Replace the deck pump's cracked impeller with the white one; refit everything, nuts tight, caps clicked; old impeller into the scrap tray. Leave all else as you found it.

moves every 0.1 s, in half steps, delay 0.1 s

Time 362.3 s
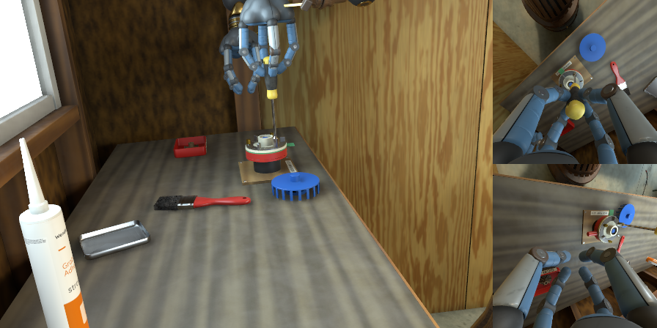C519 R494561604503590457435469430030t500475679i524500679m500525679r475500679e596498653 L513541541500600499513499401025t500522677i521496676m495477677r478504677e554461445

L502496499500522500500
L503496498500522500500t499483490i479517486m516524485r523484485
L503496498502522499500t499483490m517524485
L502496499502522499500t499483490r523483485
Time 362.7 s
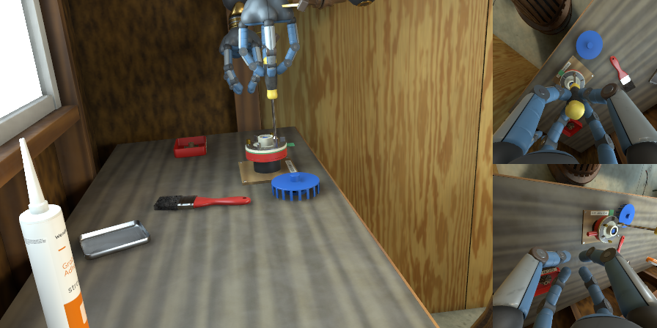C519 R494561604503590457435469430030t500475679i524500679m500525679r475500679e596498653 L513541541501600499500499400025t500522677i521499676m495477677r478504676e554461445

L503498498500498500500t498483490m518524484
Lt498483491i478513486r522482486
Lt498484490m518525484
Lt498484490
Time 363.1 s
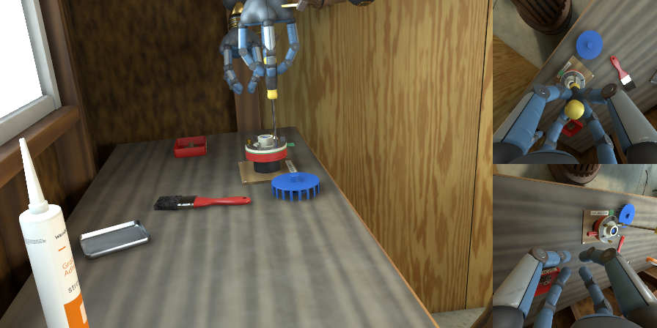C519 R494561604503590457435469430030t500475679i524500679m500525679r475500679e596498653 L513541541501600499503499400025t500522677i522501676m497477677r479502676e554461445

Lt498484490
Lt499486492i480509488m515522487r519486489
Lt499494497i491504496m504509496r508496496
Lt500501500i500500501m500499500r500501500
Lt500501500i501500500r499500500
Lt500501500i502501500m502498500r499499500
Lt500502499i502501499r498499499
